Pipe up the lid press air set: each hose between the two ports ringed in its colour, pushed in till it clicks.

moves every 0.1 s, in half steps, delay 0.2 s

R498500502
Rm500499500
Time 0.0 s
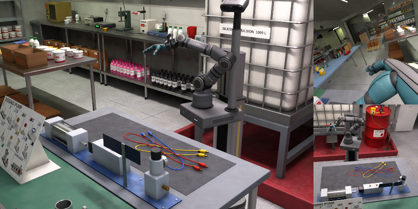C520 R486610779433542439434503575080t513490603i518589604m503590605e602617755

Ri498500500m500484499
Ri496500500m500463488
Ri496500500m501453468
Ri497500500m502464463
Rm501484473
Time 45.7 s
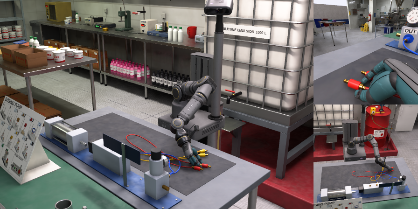C520 R548700600567571480469503405008t513524605i513554605m505536562e564636693

Rt500506500i500496500
Rt500502500
Rt501504499i501496499m500500499
Rt501508497i502492497m500500498
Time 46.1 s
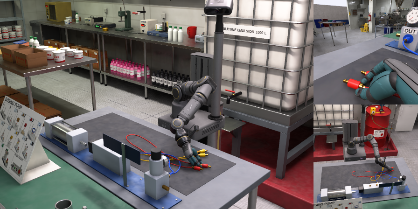C520 R548700600568571480468503405004t513527605i513552606m505536562e564636693

Ri501492497m500500497
Rt500509497i501491497m500500497
Ri501492498m500500497
Rm500500497
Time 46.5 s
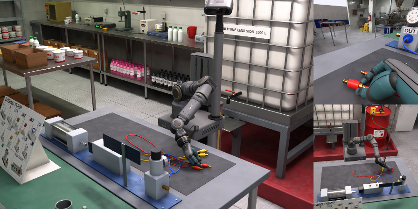C520 R548700599568571480468503405002t513528605i514550605m505536560e564636693

hold
Rm500500497
hold
R498498502t501511497i501490497
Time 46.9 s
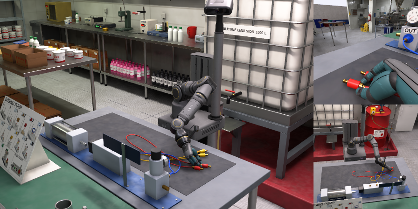C520 R548700599568571480468503405002t513528604i513550605m505536557e564636692

R483488513t502517494i503484494m500501499
R464474526500502500500t502519493i503482493m500501499
R437452544496506502500t501516494i502484493m500501499e497464518
R418438559492512504500t501510497i500490496m500501499e498452526
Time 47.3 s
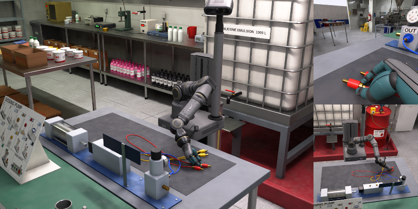C520 R548700600568571480469503405001t513529604i514550605m505536554e564636693

R404436570486522505500t502508497i501492497m500501499e504446536
R397442578482532507500t502511497i502490497e508446541
R395454582477538509500t502513496i502487496e512454541
R393464584477542513500t502514495i502485495e514464537
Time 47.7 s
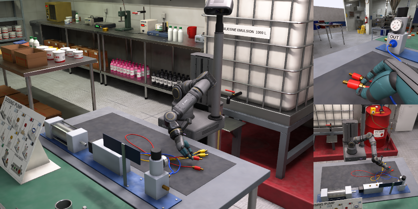C520 R537692607566571474463499407002t512529604i513551605m505538553e563629696

R391476585477544515500t502516494i502483493e514476529
R389486585479544515500t503518493i503482492e513488519
R386492587481546515500i504481492e511498511
R386496587483546515500e510506503
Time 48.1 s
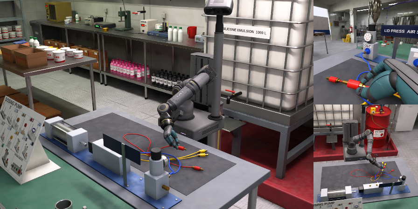C520 R521686619554570452445486418002t513529604i513550606m505538553e565623702

R384498589485548515500t503518493e506512494
R382498589487548515500t507517494i493483492e503516488
R382496589489548515500t506515494i491488494e497518482
R380496589491548515500t504509496e491520477
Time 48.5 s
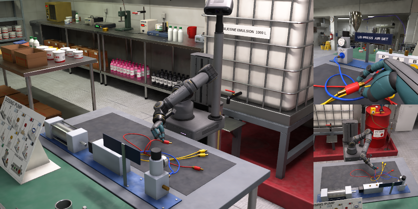C520 R503685632534568435429474435000t508534603i525545604m505538553e567623703

R380496589493550514500t505507497i500493496e484520475
R380498589495550510500t505492504i498509504m500499510e476518472
R380498589498550508500t506495504i499506504e470516470
R380498587500550504500t506496504e462512472
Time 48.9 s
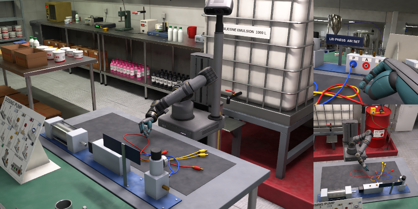C520 R484684645511566425417464457000t507541600i515539601m505538553e566626700

R380498587500550502500i500500502e456512471
R378496587500550498500t504501500i500498499m500499500e448508473
R397496572500542498500t502504499i500495499m500500498
R433498548m500500497
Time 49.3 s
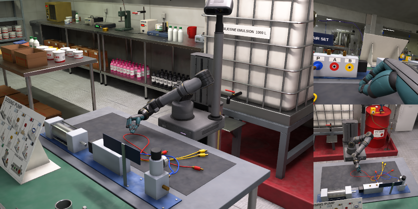C520 R465684658489565425410461480000t511535604i514545606m505537563e560628695

Rm500500497
Rt502505499i501495498m500500497
hold
hold
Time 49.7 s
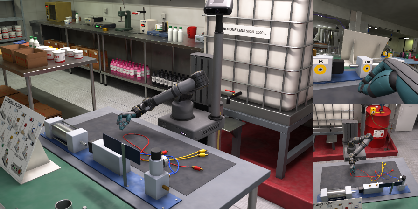C520 R452684668476565428407462496000t511535604i514544606m505537560e554628692

R513494483506490498500t502504499i501496499
R526490468512480497500t502498499i500502500m500500501
R535486458520468495500t501489500i499510500m500500503
R535486460524462493500t501486500i498513500m500500504e495464524
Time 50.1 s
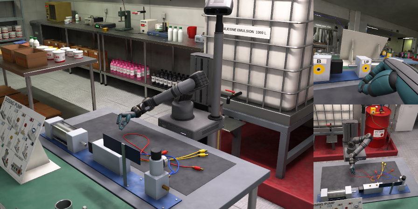C520 R452684668476565428407462496000t511536605i514544606m505537558e554628693

R530486462526458494500e487466521
R528486464526456494500e483470517
R528486462526454496500m500500501e481474515
R528486462526454496500e479478511
